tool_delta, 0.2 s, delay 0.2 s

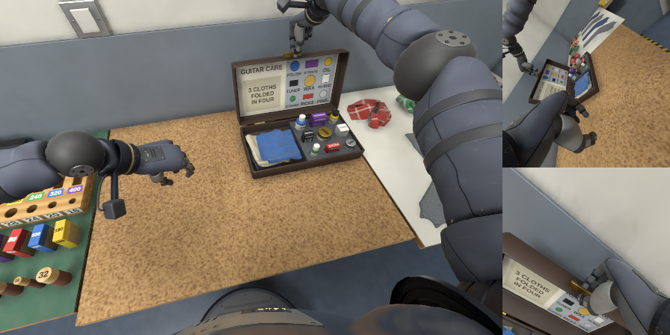R 139 364 708, 0 100 3, -22 -3 98, 2, tips 15 34 124, 16 57 125, 7 44 65, -10 41 57, -22 41 52. L -177 455 290, -3 98 20, -89 7 -45, 18, tips 15 -24 124, 15 -70 125, 6 -44 74, -10 -40 66, -22 -39 59. Base. Head -8 55. Camera 627, 0 82 58, 100 0 0

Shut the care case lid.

R500496500499500500498t502518494i503484494m500501499r500501499l500500499 L499500500500500500501t500500500i500501500m500500500r500500500l500500499 E499500
